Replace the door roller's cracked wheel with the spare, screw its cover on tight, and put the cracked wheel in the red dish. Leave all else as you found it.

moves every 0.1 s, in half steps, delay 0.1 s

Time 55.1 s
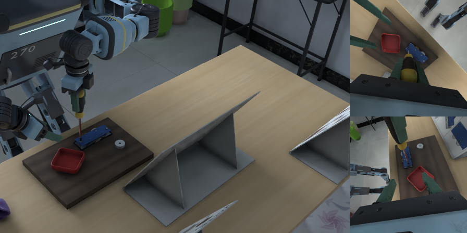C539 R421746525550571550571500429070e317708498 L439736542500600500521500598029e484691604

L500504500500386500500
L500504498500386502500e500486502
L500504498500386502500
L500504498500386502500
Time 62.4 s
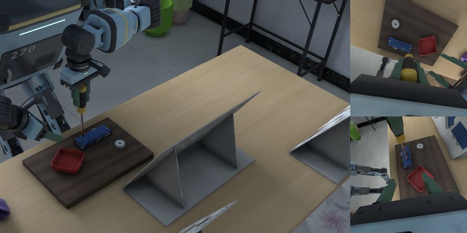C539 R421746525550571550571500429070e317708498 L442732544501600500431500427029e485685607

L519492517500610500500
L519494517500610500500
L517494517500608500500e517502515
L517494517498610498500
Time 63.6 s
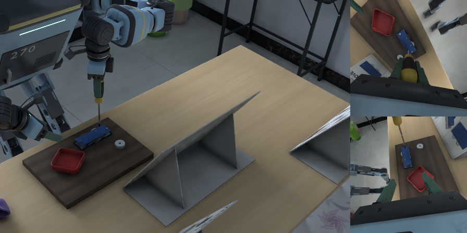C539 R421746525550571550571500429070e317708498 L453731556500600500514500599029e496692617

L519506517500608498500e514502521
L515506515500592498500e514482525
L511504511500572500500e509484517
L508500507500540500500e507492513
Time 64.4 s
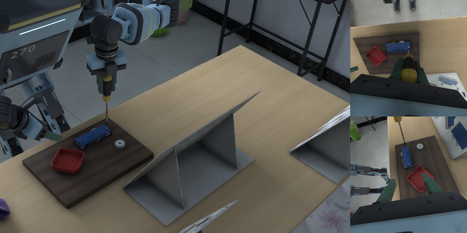C539 R421746525550571550571500429070e317708498 L458732561500600500590500545029e500691623

hold
hold
L500510500
L498520500
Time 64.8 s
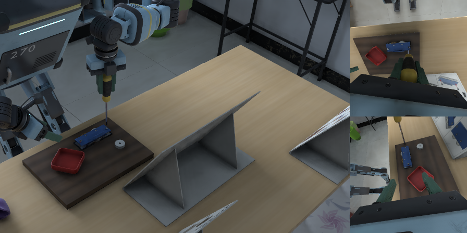C539 R421746525550571550571500429070e317708498 L458733560500600500590500544029e500692623

L498522500
L500518500500494500500
L500510500500454500500
L500506500500412500500
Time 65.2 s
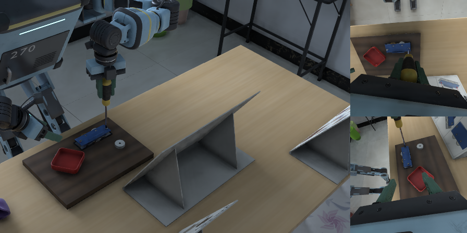C539 R421746525550571550571500429070e317708498 L458737560500600500582500557029e500694623

L500504500500394502500
L500504500500392502500
L500504498500390502500e502490504
L498504498500390502500
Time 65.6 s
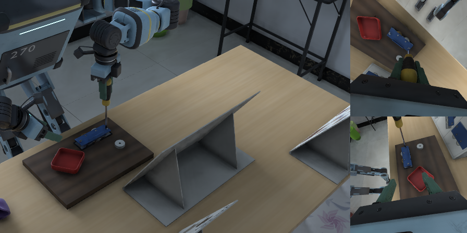C539 R421746525550571550571500429070e317708498 L458737560500600500514500599029e500692624

L498504498500390502500
L498504498500390502500
L500504498500390502500
L500504498500390502500e500490502
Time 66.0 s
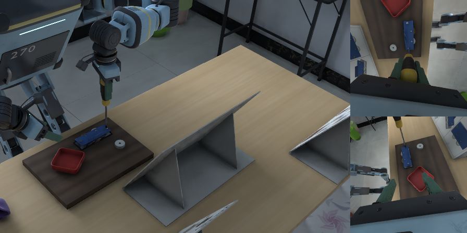C539 R421746525550571550571500429070e317708498 L458736560501600500444500583029e500691624

L500504498498390502500
L498504500498390502500
L500504498498390502500e500486502
L500506498500390502500
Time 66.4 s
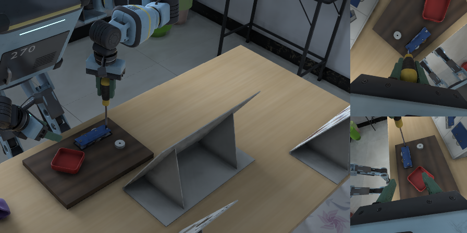C539 R421746525550571550571500429070e317708498 L458736560501600500401501514029e500689624

L500504498500390502500
L500504498500390500500
L500506498500390500500
L500506500498390500500
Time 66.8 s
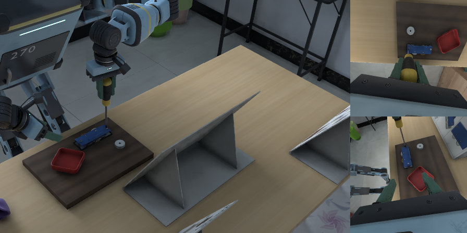C539 R421746525550571550571500429070e317708498 L458736560501600501431501428029e500685624

L500506500498392500500e501484508
L500506498498392502500
L500506498500390502500
L500504498500400500500
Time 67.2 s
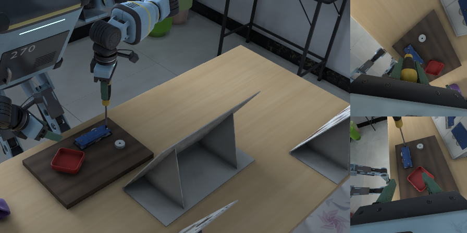C539 R421746525550571550571500429070e317708498 L458736560500600501497501400029e499683625

L500494500498446500500
L500486500498504500500
L500486498498556500500
L500494498500594500500
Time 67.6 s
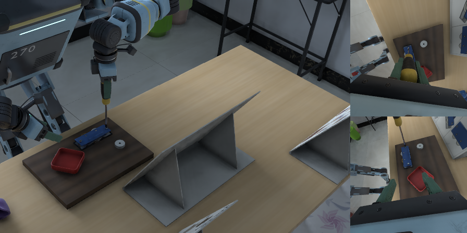C539 R421746525550571550571500429070e317708498 L458735560500600500520500402029e499681625

L500500500500608498500e502512498
L500500500500610498500
L500500500500612500500
L500500500500612500500
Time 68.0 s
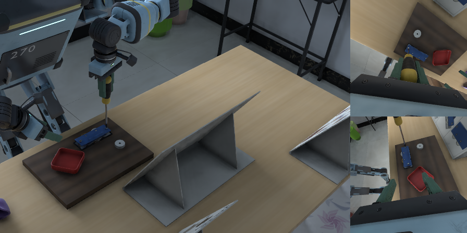C539 R421746525550571550571500429070e317708498 L458735560500600500434500425029e500685624

L500498500498612500500e500508498
L498500500500612500500
L498500500500610498500
L500500500498612498500
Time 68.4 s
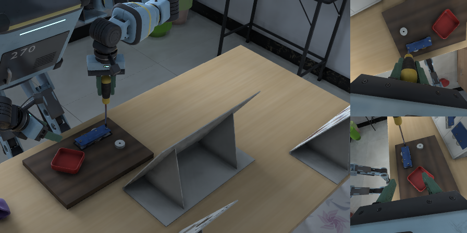C539 R421746525550571550571500429070e317708498 L458734560501600500400501501029e500687624

L500500500498612500500
L500500500500612500500
L500500500500612498500e500508498
L498498500500612500500
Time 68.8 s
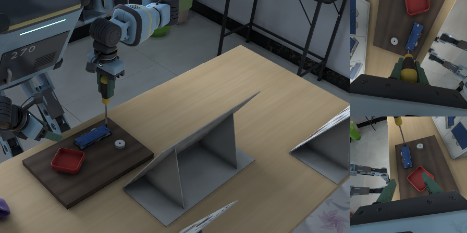C539 R421746525550571550571500429070e317708498 L458735560500600499436501576029e500690624

L498498502500612500500
L500500502500610498500
L502500500500610498500e500502500
L500500500500612500500
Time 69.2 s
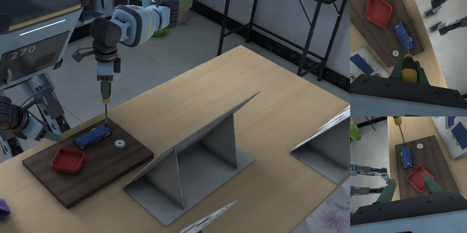C539 R421746525550571550571500429070e317708498 L458734560500600500516500599029e500692623

L500500500500612500500
L500502500500612500500
L500500500500610498500
L500500500500604498500
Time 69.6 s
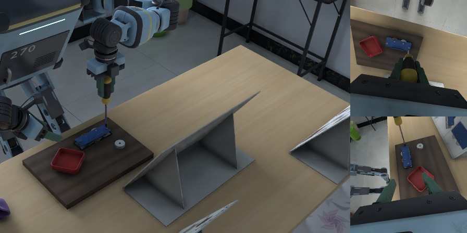C539 R421746525550571550571500429070e317708498 L458734560500600500579500562029e500694623

L500500500500564500500
L502498500500522500500
hold
hold
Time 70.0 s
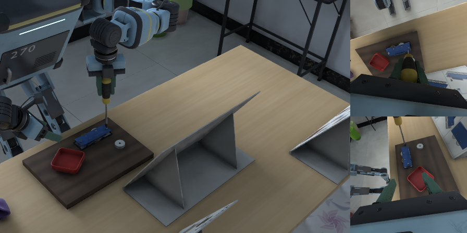C539 R421746525550571550571500429070e317708498 L458734560500600500596500527029e500695623

hold
L500510500
L500520502500492500500
L500514502500452502500
L500504500500410500500e502494502
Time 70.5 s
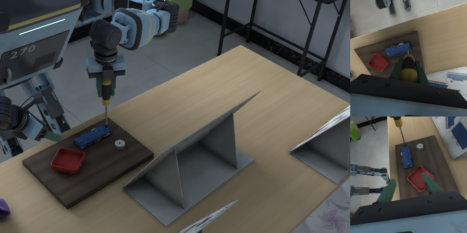C539 R421746525550571550571500429070e317708498 L458736561500600500596500529029e500696623

L498504500500390500500
L498504498500386500500
L500504498500386502500
L500504498500386502500e500490502
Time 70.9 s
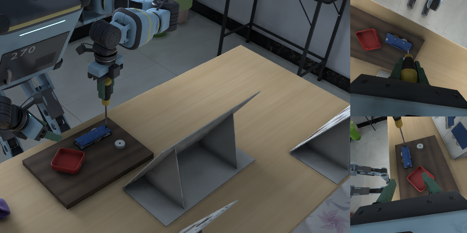C539 R421746525550571550571500429070e317709498 L458736560500600500539500592029e500695623

L500504500500384502500
L498504498500384500500
L498504498500386500500
L500504498500386502500
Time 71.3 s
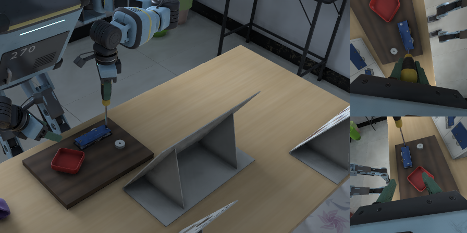C539 R421746525550571550571500429070e317708498 L458736560500600500464500593029e500693623

L500504500500386502500e502490504
L500504500500386500500
L500504500500386500500
L500504498500386500500
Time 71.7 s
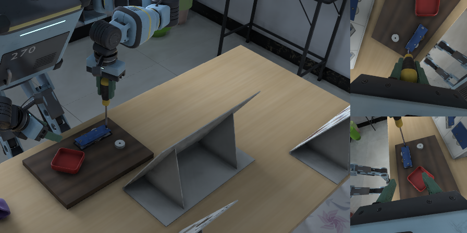C539 R421746525550571550571500429070e317709498 L458736560500600500405500533029e500691624

L500504498500384500500e500484504
L500504500500386500500
L500504500500386500500
L500504500500386500500
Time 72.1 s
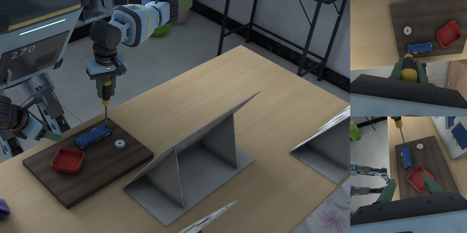C539 R421746525550571550571500429070e317708498 L458736560500600500420501440029e500687624

L500504500500386500500
L500504500500386500500
L500504500500386500500e500482506
L500504500500396500500
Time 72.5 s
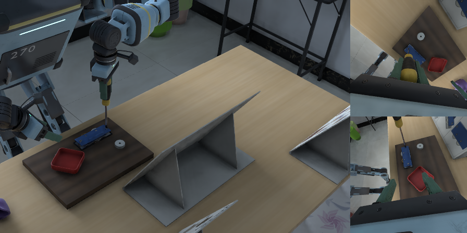C539 R421746525550571550571500429070e317708498 L458736560501600500495500400029e500684625

L500494500
L500486498500502500500
L500486498500556500500
L500494500500594500500
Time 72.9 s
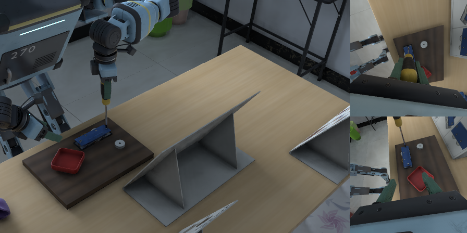C539 R421746525550571550571500429070e317708498 L458735560500600500526500403029e499683625

L500500500500608500500
L500500500498610500500
L500498500498610498500
L500498500500610498500e500508498
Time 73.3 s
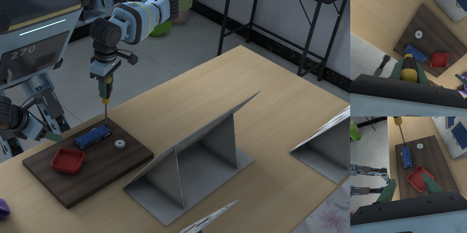C539 R421746525550571550571500429070e317708498 L458734560500600500442500419029e500687624

L498500500500612500500
L498500498500614500500
L500500500498612500500
L500500500498610500500
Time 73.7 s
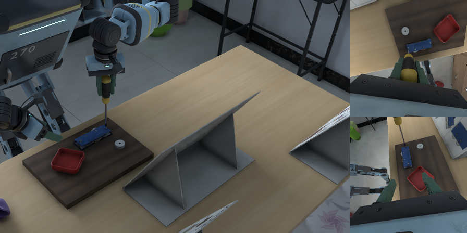C539 R421746525550571550571500429070e317708498 L458734560500600500402500481029e500689624

L500500500500610498500e502504502
L500500500500612498500
L500500500500612500500
L500502502500612500500
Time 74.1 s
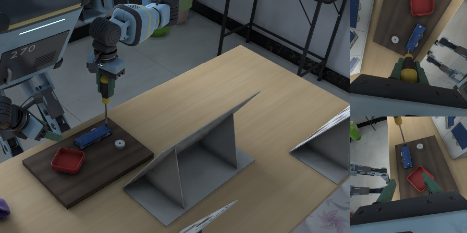C539 R421746525550571550571500429070e317708498 L458734560500600499421501561029e500691623

L500498502500612500500
L500500502500610498500
L500500500500612498500
L498500500500612500500
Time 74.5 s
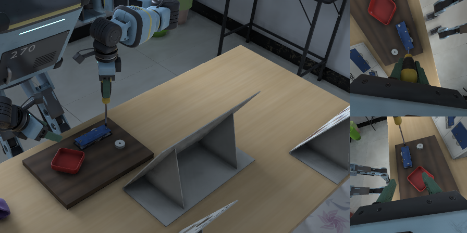C539 R421746525550571550571500429070e317708498 L458734561500600500494500600029e500693623

L500500500500610500500
L502500500500610500500e502500502
L500498500498612500500
L500498500498604498500
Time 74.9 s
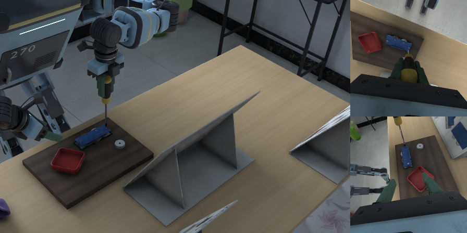C539 R421746525550571550571500429070e317708498 L458734560499600500579500562029e500695623

L500500500500564498500
L500500500500522500500
hold
hold
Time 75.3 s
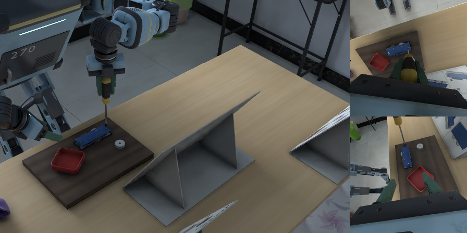C539 R421746525550571550571500429070e317708498 L458734560500600500596500526029e500696623

hold
L500510500
L500518500500492500500
L500514500502452500500
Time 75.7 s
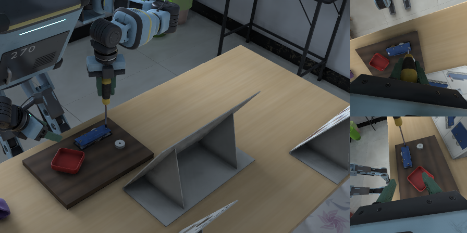C539 R421746525550571550571500429070e317708498 L458736560500600500596500527029e500696623

L500506500502408500500
L500506500500390502500
L500506500500386502500
R500500500 L500506500500386502500e502490504
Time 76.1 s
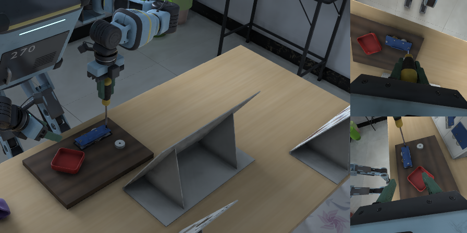C539 R421746525550571550571500429070e317708498 L458736561500600500558500581029e500696623

L498504500500384502500
L498506500500384502500
L498506498500384502500
L500506498500386502500
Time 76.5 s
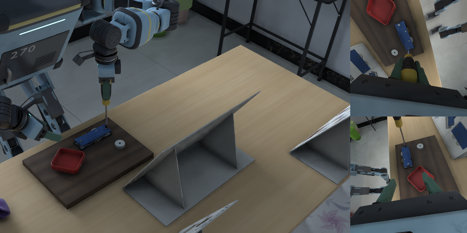C539 R421746525550571550571500429070e317708498 L458736561500600499474501597029e500694623

L500506498500386502500
L500506498500386502500e502490504
L500506498500386502500
L500506498500386500500
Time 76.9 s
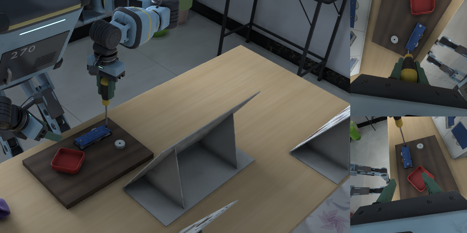C539 R421746525550571550571500429070e317708498 L458736560500600500410500543029e500693623

L500506498500384500500
L500506500498384500500
L500506500498384500500
L500506498500386500500e500490502
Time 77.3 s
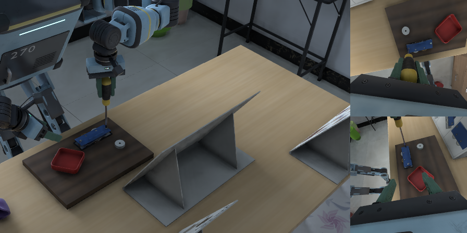C539 R421746525550571550571500429070e317708498 L458736561501600500409501459029e500691624

L502506498500386500500
L502506500500386500500
L502506500498384500500
L500506500500384500500e500486502
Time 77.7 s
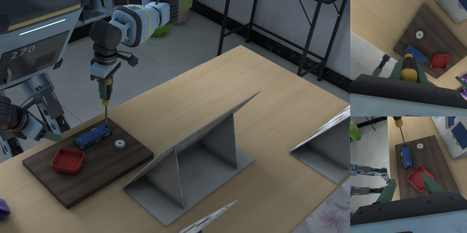C539 R421746525550571550571500429070e317708498 L458736561500600500473500404029e500689624

L500504498500394500500
L500496500
L502486500500502500500
L502486500500556500500
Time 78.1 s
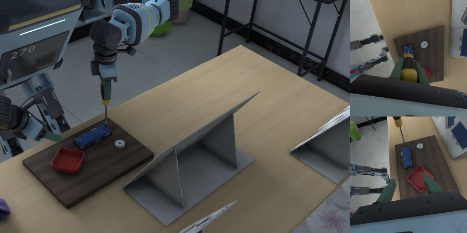C539 R421746525550571550571500429070e317708498 L458736561500600500528500404029e500686624

L500494500500594498500
L498500498498608498500
L498500498498610500500
L500500500500612500500
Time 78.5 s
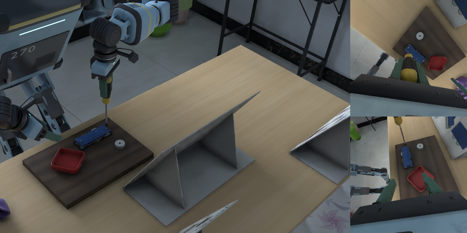C539 R421746525550571550571500429070e317708498 L458734560501600500460500408029e500688624

L500500500500612498500e498504496
L498498500498610498500
L498498500500612500500
L500500500500612500500
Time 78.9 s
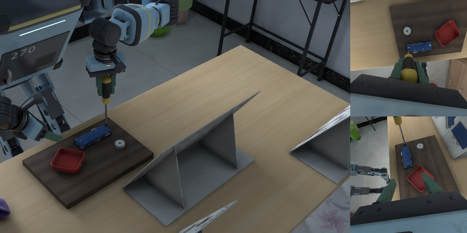C539 R421746525550571550571500429070e317709498 L458734560500600500402500481029e500690623

L500502500500610500500
L500500500498612500500
L500498500498612500500
L500500502500612498500e500502500
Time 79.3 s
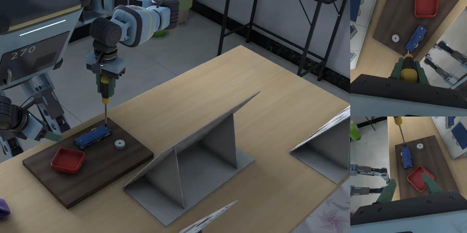C539 R421746525550571550571500429070e317708498 L458734560500600499415500552029e500693623

L500500500500612498500
L500500500500610500500
L500500500500612500500
L500500500498612498500
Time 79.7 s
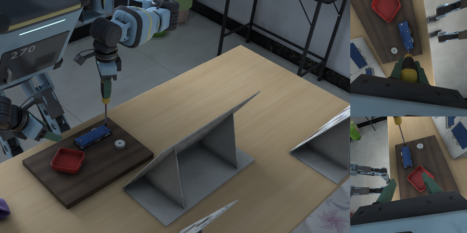C539 R421746525550571550571500429070e317708498 L458734560500600500484500599029e500694623

L500500502500610498500
L500500502500610500500
L500498500500612500500
L502500500500612498500e500500500
